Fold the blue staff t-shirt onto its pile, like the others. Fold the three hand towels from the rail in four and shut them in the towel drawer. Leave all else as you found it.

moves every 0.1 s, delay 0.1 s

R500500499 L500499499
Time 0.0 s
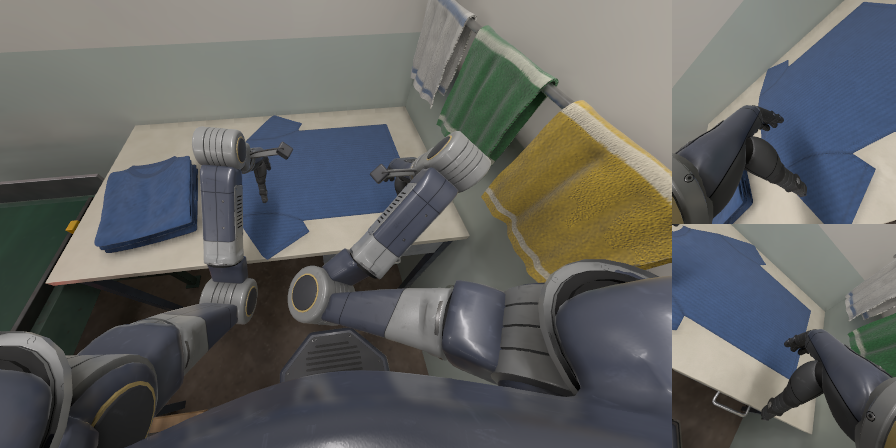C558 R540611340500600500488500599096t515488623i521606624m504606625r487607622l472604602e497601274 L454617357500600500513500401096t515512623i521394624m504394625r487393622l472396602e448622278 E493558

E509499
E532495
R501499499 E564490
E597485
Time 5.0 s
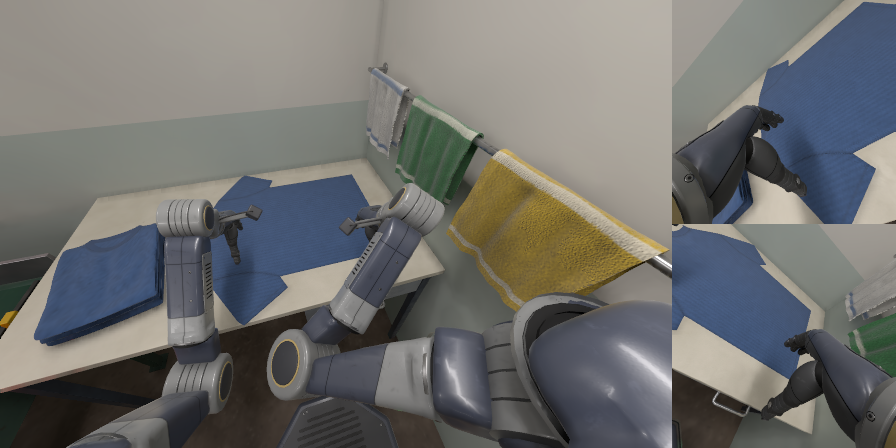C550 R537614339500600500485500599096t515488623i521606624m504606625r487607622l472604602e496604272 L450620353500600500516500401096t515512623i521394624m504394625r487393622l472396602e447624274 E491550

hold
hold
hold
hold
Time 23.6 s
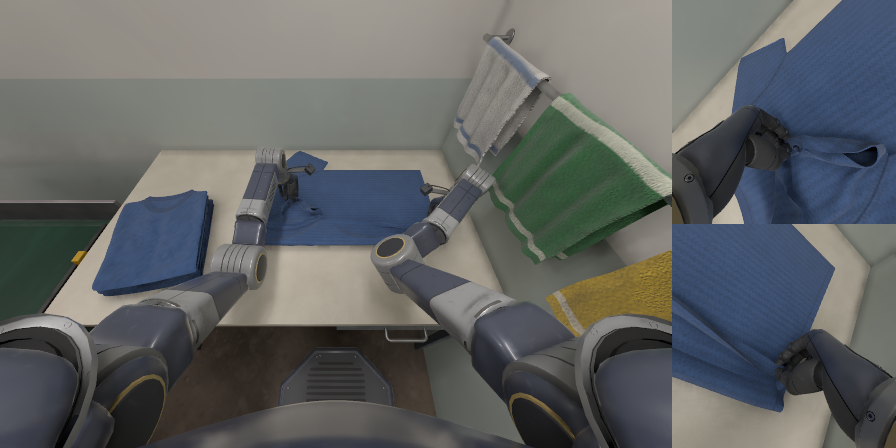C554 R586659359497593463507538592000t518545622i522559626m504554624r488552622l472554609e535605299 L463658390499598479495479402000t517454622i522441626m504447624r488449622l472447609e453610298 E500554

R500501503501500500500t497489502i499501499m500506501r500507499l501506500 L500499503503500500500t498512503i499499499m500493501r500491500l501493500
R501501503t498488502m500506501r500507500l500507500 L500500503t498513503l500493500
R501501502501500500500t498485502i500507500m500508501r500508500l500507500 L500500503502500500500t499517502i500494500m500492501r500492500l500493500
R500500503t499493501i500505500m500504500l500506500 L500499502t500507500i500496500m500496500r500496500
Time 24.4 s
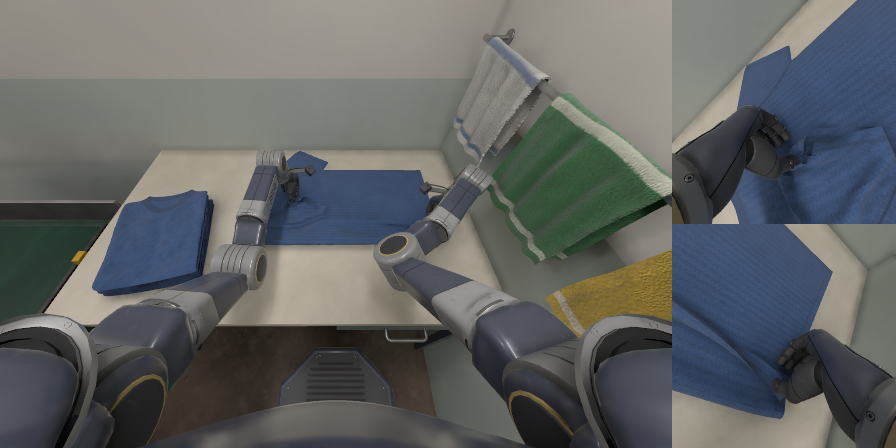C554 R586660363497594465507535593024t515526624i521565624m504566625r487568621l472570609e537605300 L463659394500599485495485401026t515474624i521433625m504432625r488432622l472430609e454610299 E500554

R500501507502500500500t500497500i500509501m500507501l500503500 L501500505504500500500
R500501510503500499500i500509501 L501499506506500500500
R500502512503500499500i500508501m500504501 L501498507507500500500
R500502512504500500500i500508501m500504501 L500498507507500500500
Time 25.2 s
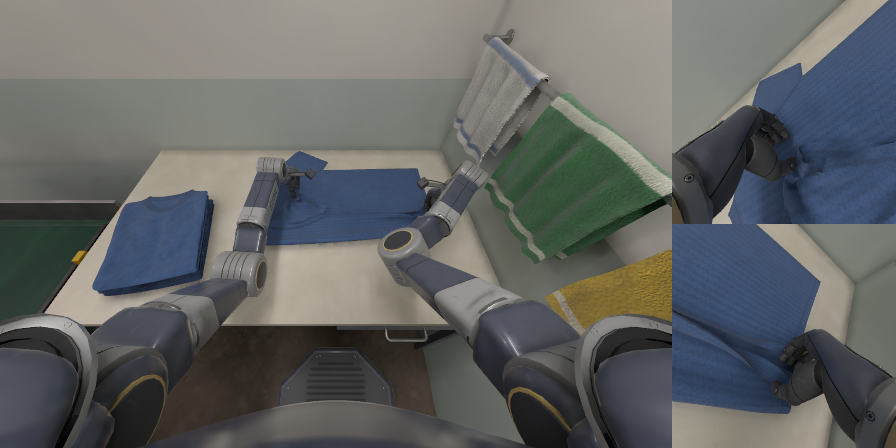C554 R586660374498597475508525596033t515524624i521571625m504572625r487570621l472572609e539603302 L464658402500600504495504400032t515476624i521430625m504430625r488429622l472427609e453613296 E500554

R500501511504500500500t501512497i500494499m500497499 L501498507507500499500
R500499511504500500500m500498499e502494504 L500496507507500499500t500502500i500498500m500498500r500498500l500499500
R499491510506501499500t500502499i500499500r500501500l500501500 L500490506505500500500
R497481508508502499500t499492502i500505501m500503501r500504500l500504500 L500484504503500500500t500503500i500497500m500498500r500498500l500497500
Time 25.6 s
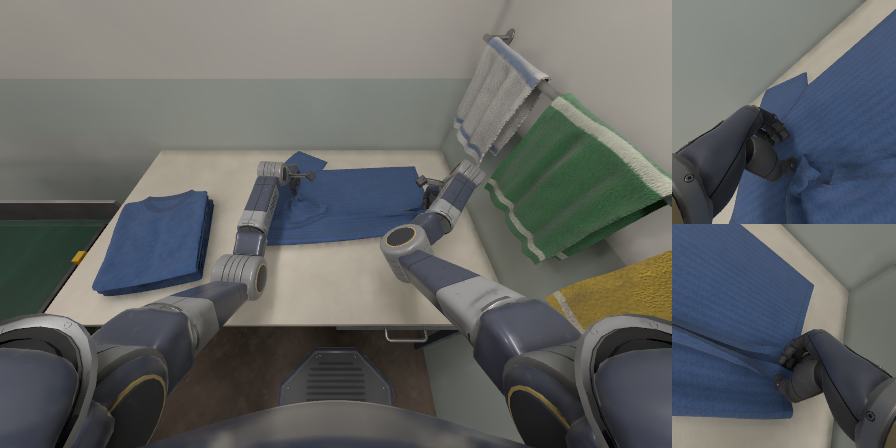C554 R586659379499598481509519598018t516535622i521566624m504569624r487567621l472569609e539602303 L464656405501599513495514401034t515478624i521429625m504428625r488428622l472427609e453614295 E500554

R496478506509502499500t499487503i500507501m500504501r500506500l500506500 L500480503502500500500
R497478506509502499500t500488502i500506501m500504501r500506500l500506500 L499480503502500500500t500502500i500498500m500498500r500498500l500497500
R498479506509503499500t500492501i500504501m500503501r500504500 L499480504m500498500r500498500
R497480506509502499500i500502500m500502500 L500482504501500500500
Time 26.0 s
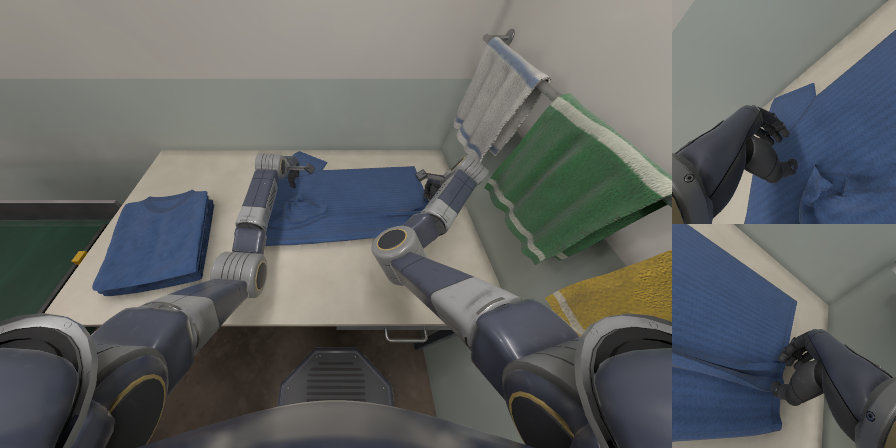C554 R585649383500600495512505599037t515521624i521573626m504573625r487574621l472576609e534602301 L464648408501599516495516401039t514480624i521426625m504426625r488426622l472423609e453612296 E500554

R498488503 L500489502
R500495500
hold
hold
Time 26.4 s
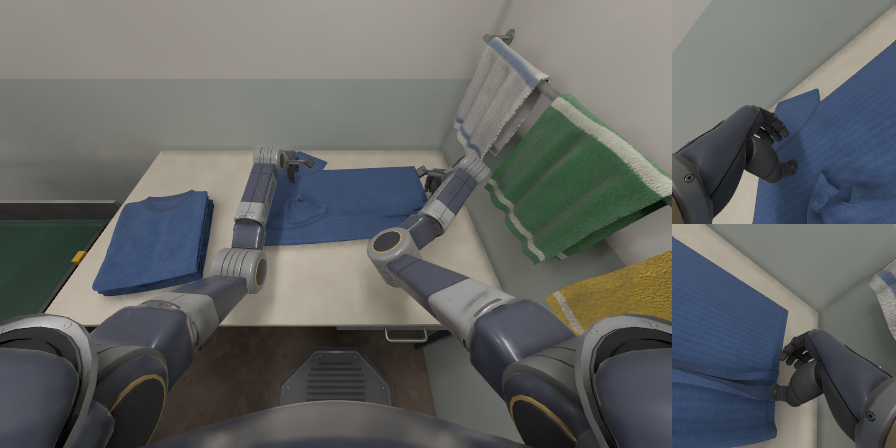C554 R585646384500600499513500599040t515519625i521574625m504574625r487574621l472576609e533602301 L464645408501599517495517402039t514480624i521426625m504426625r488425622l472423609e453611297 E500554

R501502493499500500500t500502500i500498500m500497500r500498500l500498500
R502504487497499500500t501507499m500499500r500495500l500495500
R502504485497499501500t500504500i500497500m500497500r500497500l500497500
R502504485497499501500t500504499m500499500r500495500l500496500e499500500
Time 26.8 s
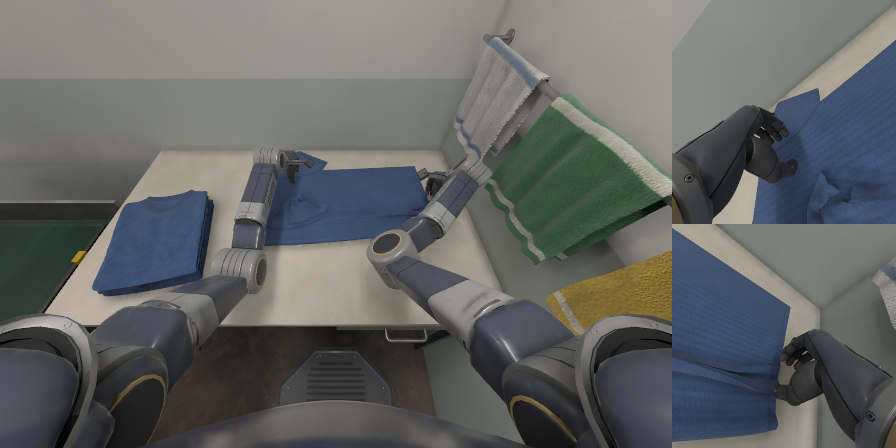C554 R585648380500600496512504599033t515524624i521572625m504572625r487571621l472573609e533603299 L464645408501599517495517402039t514480624i521426625m504426625r488425622l472423609e453611297 E500554

R502505486496498500500t501512497i500494499m500496499l500496500
R502504486496499500500t500503500i500496500m500495500r500495500l500495500
R503505485496499500500t499500501i500496500r500496500l500496500
R502504485496498501500t499499502i500497501m500496501r500495500l500495500
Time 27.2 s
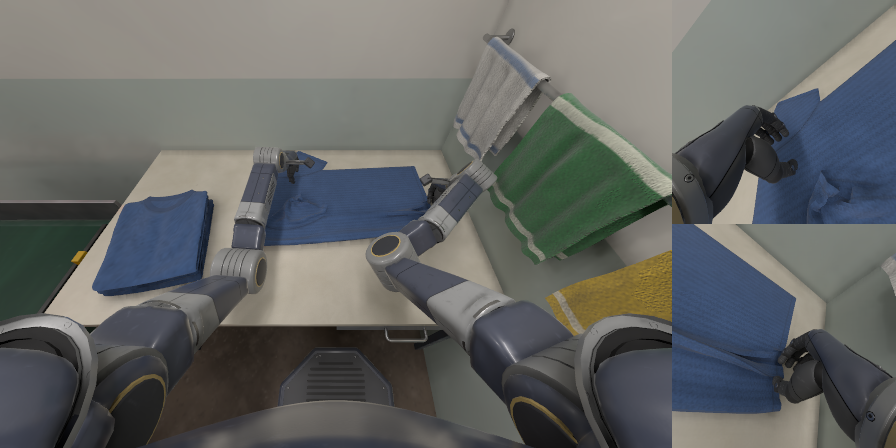C554 R586650374500600491510509599023t515529624i521567625m504567625r487565621l472567609e532604298 L464645408501599517495517402039t514480624i521426625m504426625r488425622l472423609e453611297 E500554

R503504486496499501500i500496500m500496500
R503505486497499500500t500504500i500495500m500495500r500497500l501497500
R502508489497499500500t500503499i500498499m500499499
R502512493t501511497i500495499m500497499r500498500l500498500
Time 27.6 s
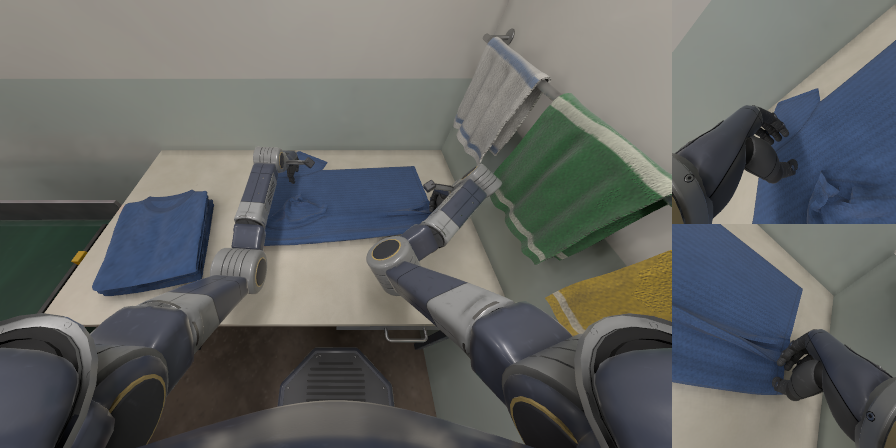C554 R587653368499599485508515599016t515532624i521562625m504563625r487561621l473563609e533606297 L464645408501599517495517402039t514480624i521426625m504426625r488425622l472423609e453611297 E500554

R502514494498500500500t500502500i500499500m500499500
R502513494498500500500t501509497i500495499m500497499l500499500
R501509496t502517493i500490497m500495498
R500506498t500499500i500501500m500501500r500497500l500497500
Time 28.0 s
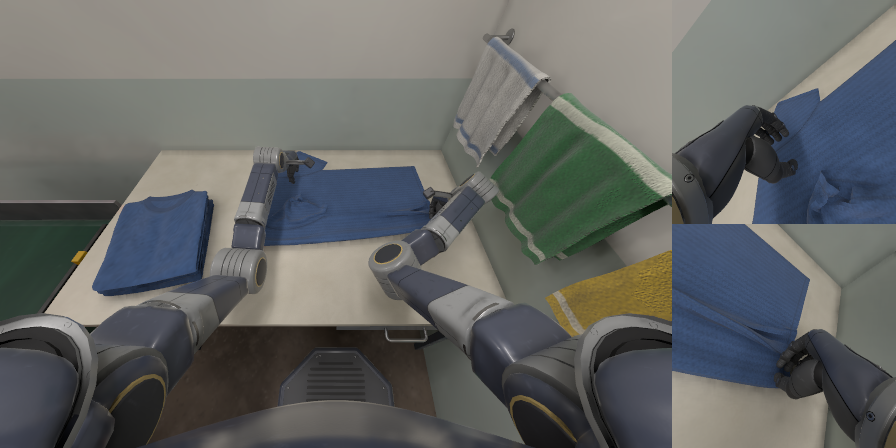C554 R588658366499599483508517598000t516543621i521556624m504559624r487560621l472562609e534608296 L464645408501599517495517402039t514480624i521426625m504426625r488425622l472423609e453611297 E500554

R499505499t500501500i500499500m500500501
R500505499t501509497i500495498m500498500r500497500l500497500
R500505499i500493498m500496499
R500504498r500498500l500499500
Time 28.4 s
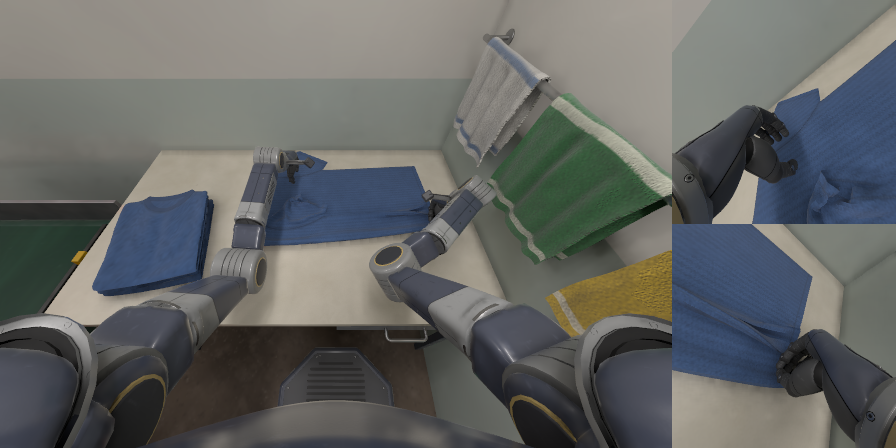C554 R588661366499599483508517598000t516546620i521555624m504557624r487556621l472558609e535609295 L464645408501599517495517402039t514480624i521426625m504426625r488425622l472423609e453611297 E500554

R500503498499500500500t499488504i500504502m500502502r500503500l500503500
Ri500505502m500503502
Ri500506502m500504502
Rt500495501i500507502m500504502
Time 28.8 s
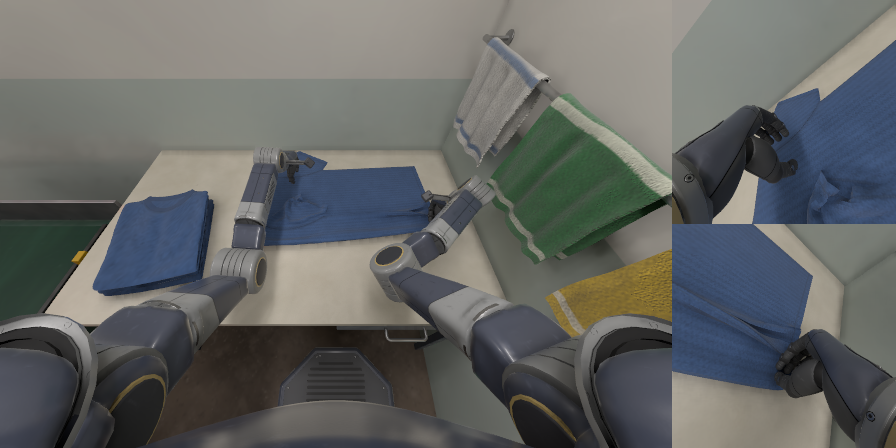C554 R588661367500599483508517598005t515536624i521555624m504557624r488559621l472561609e535609296 L464645409501599517495517402039t514480624i521426625m504426625r488425622l472423609e453611298 E500554

Ri500508503
Rt500497501i500510503m499506503r500503500l500502500
R500503498i500511503m499507503l500503500
R501504496500500501500t500499500i500512502l500502500
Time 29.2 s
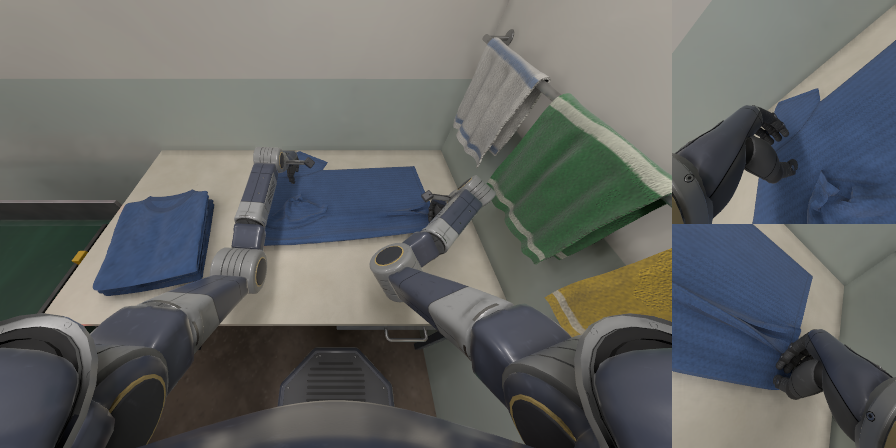C554 R588660367500599483508517598011t515533625i521558625m504559625r487561621l472563609e535609296 L464645409501599517495517402039t514480624i521426625m504426625r488425622l472423609e454611298 E500554

R501504495501500501500t500497500i500514502m500510502r500503500l500503500
R501505494t500500499i501511502m500507502r500500501l501500500
R501505495500499500500t500495500i501515501m500511501r500504500l500504500 L501499499
R501505495500499500500t500498500i501512501m500508501r500501500l500501500e498500499
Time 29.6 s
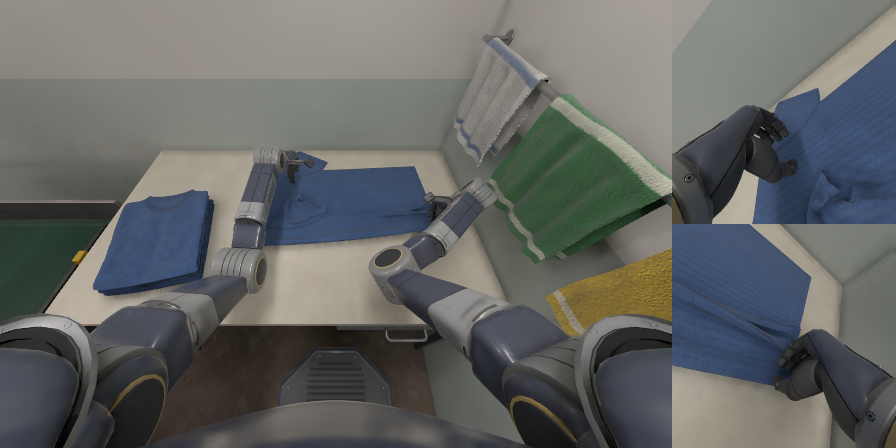C554 R589660365499599485508515599018t515531624i521564625m504565625r487564622l472565609e535610295 L464645409501599517495517402039t514480624i521426625m504426625r488425622l472423609e454611298 E500554

R501505494t500494500i500516500m500512500r500506500l500506500
R501505495500500500500t500497500m500509501r500503500l500503500
R502505495t500494500i500515500m500511501r500505500l500506500
R502505495500499500500i500513501m500509501r500504500
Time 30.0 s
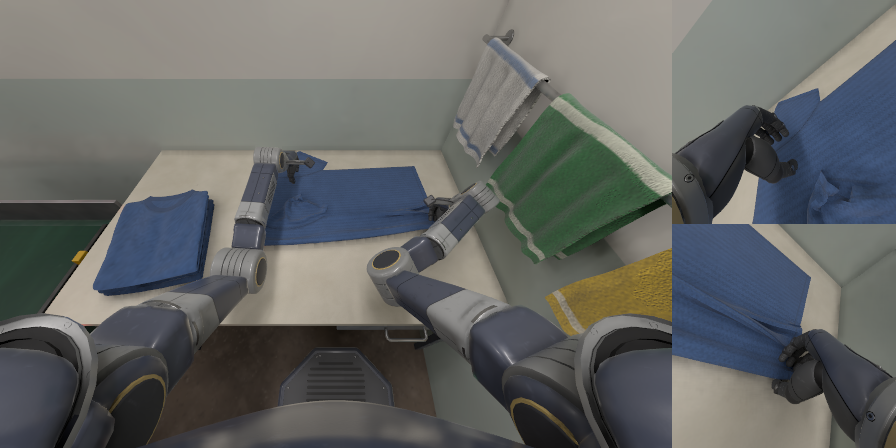C554 R589660364499599487507514599033t515526624i521574624m504573625r487569622l472571609e533610294 L464645409501599517495517402039t514480624i521426625m504426625r488425622l472423609e454611298 E500554

R501506494t500495500i500512501m500509501r500505500l500505500
R501506494500500500500t500495500i500511500m500508501r500505500l500505500
R501506495t500496500i500510500m500507501r500504500
R502506495499500500500t500495500i500510500m500507501r500504500l500504500
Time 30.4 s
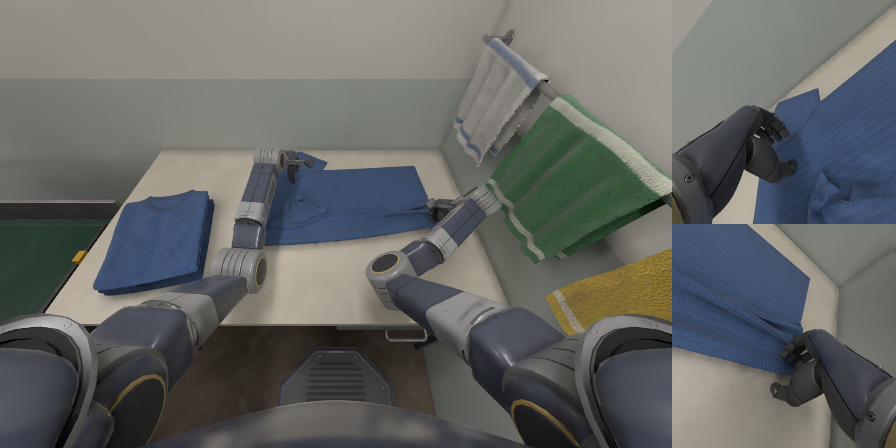C554 R589660362500599489507511599046t515520624i521581625m504580625r487575622l472577609e533611293 L464645409501599517495517402039t514480624i521426625m504426625r488425622l472423609e454611298 E500554

R502506495r500504500l500504500
R502506496499499500500t500495500i500508500m500507501r500504500l500505500
Rt501496500r500504500
R501506497t501496500i500507500m499506501r500504500l500503500
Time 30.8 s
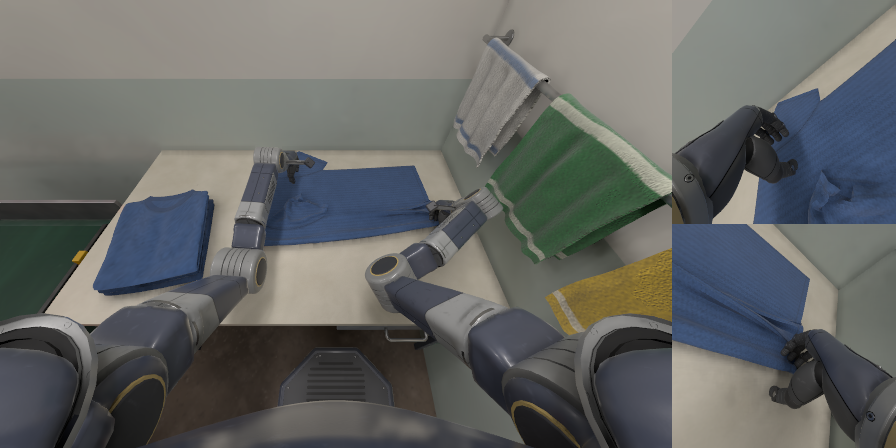C554 R589660362500600490506510599055t515514624i521585625m505584625r487580622l472582609e533612292 L464645409501599517495517402039t514480624i521426625m504426625r488425622l472423609e454611298 E500554

R501506497t500496500i500508500m499507501r500504500l500504500
R502506497499500500500t500496500i500507501r500503500
R502506497t500495500i500508500m499508501r500504500l501502500
R501506497i500506500l501503500
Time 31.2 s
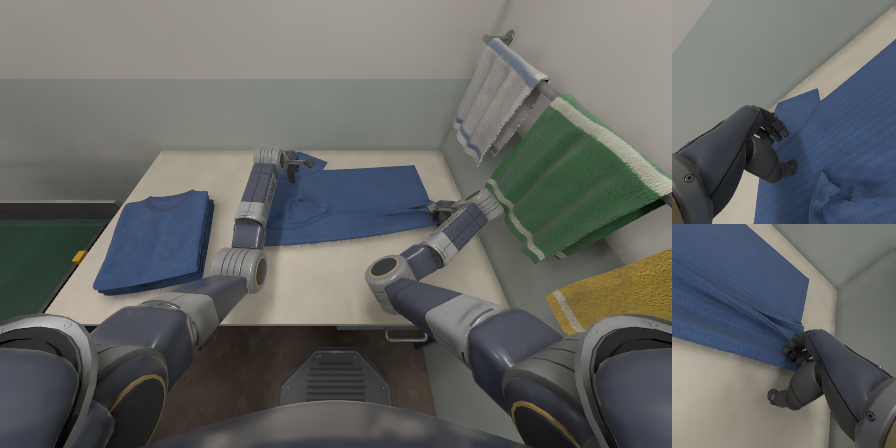C554 R590660361500600491506509599065t515510624i521590625m504589625r487585622l472587609e533613291 L464645409501599517495517402039t514480624i521426625m504426625r488425622l472423609e454611298 E500554

R501507497t500495500i500507500m500508501r500505500
R501507497l500502500
R501507497498499501500t500495500i500507499m500508501r500505500l500504498
R501507497t500496500i500506499m500507501l500505498
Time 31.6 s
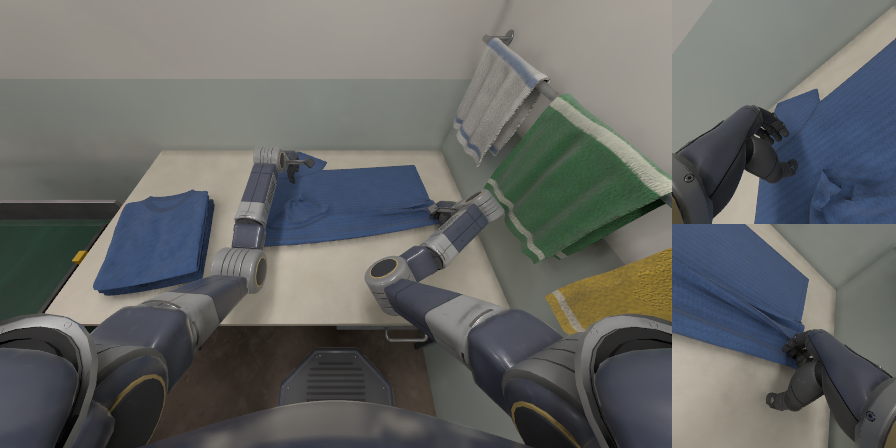C554 R590660361500600492505508600074t515504624i521595625m504593625r487590622l473589609e533613291 L464645409501599517495517402039t514480624i521426625m504426625r488425622l472423609e454611298 E500554

R501507497498500500500t500495500i500507499m500509501r500505500l500506498
R500507497498500500500t500497500r500503500
R500507497t500495500i501506499m499510500r500505500l499506498
R501507497498500501500
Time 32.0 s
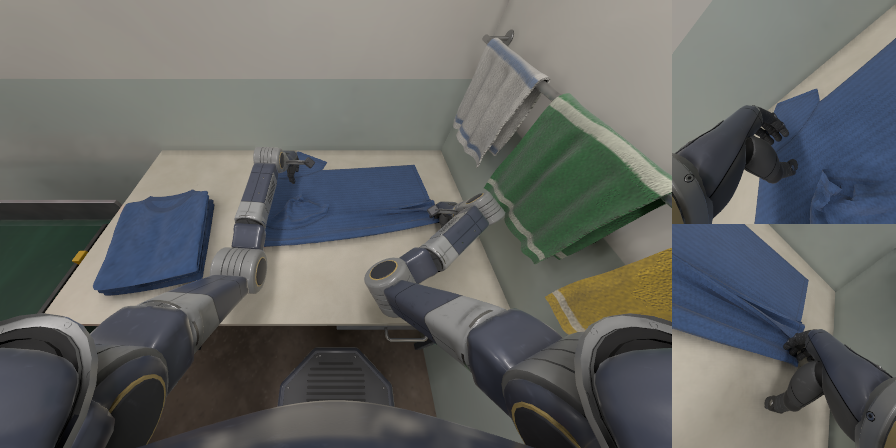C554 R590660360501600493505507600085t515499624i521601625m504598625r487595622l473595607e532614290 L464645409501599517495517402039t514480624i521426625m504426625r488425622l472423609e454611298 E500554

Ri501502500
Ri500499500m500505501
R500506498
Ri500497501m500503502
Ri500497501m499502502
Ri500496501m499501501
Ri500496501
Ri500496501m500500501
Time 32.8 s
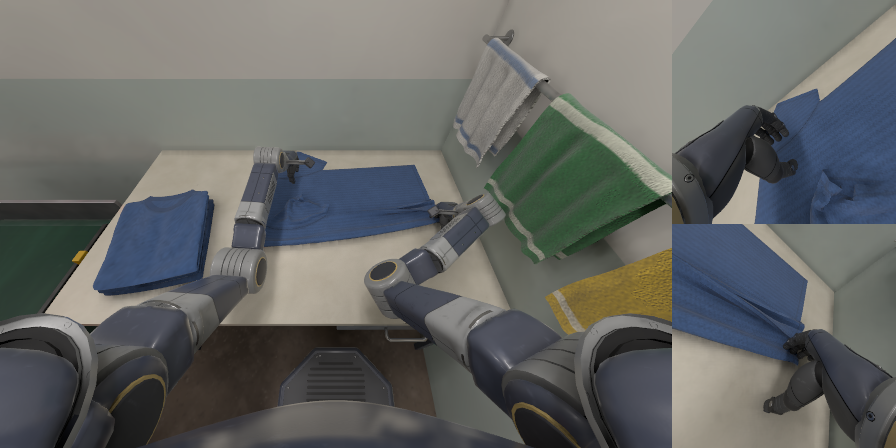C554 R590660360501600494505506600088t515497624i521598626m504600625r487598622l472596607e532614290 L464645409501599517495517402039t514480624i521426625m504426625r488425622l472423609e454611298 E500554

Rm500500501
R500506496i500496500m500499501
R500505495
R500504493m500498501
R500503490
R501503487m500496501
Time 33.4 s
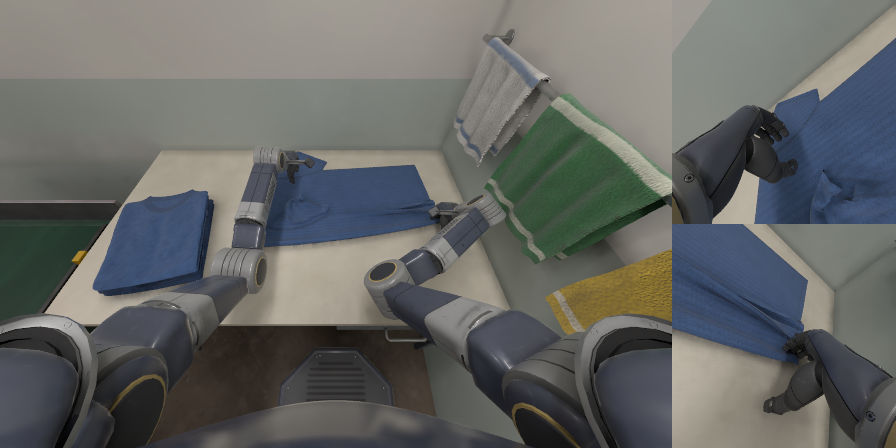C554 R590660359500600494505506600087t515497624i521596625m504601625r487598622l472596607e532614288 L464645409501599517495517402039t514480624i521426625m504426625r488425622l472423609e453611297 E500554

R501503485m500495501
R500503485m500495501
R500504486m500495501
R500504486i499500500e498501496
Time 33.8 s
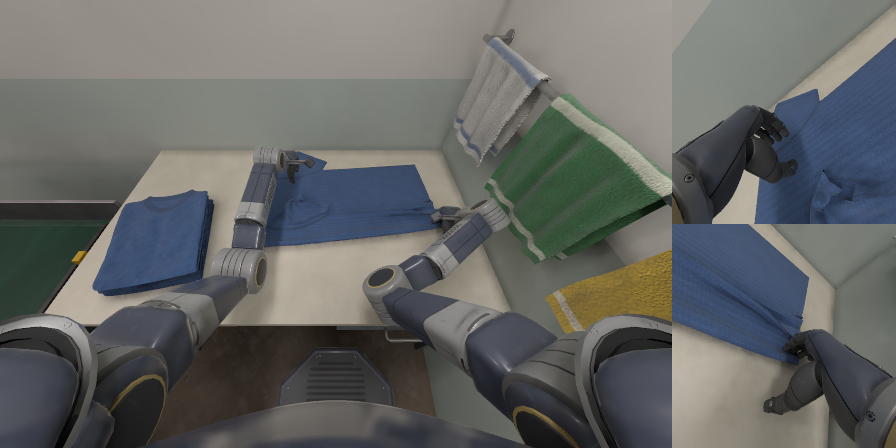C554 R590660354500600493505507600086t515497624i521596625m504599626r487598622l472596607e531616285 L464645408501599517495517402039t514480624i521426625m504426625r488425622l472423609e453611297 E500554

R500503485m501495500e497501496
R500503485
R500503485
R500503485i500500501m500497501
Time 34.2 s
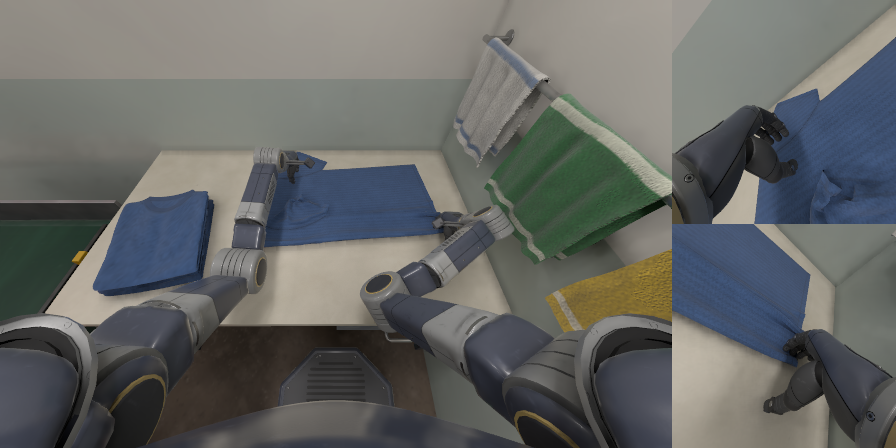C554 R590660348500600493505507600085t515497624i520596625m504596625r487598622l472596607e530618282 L464645408501599517495517402039t514480624i521426625m504426625r488425622l472423609e453611297 E500554

R501503485
R501503485i501500500
R501503485
R500503485
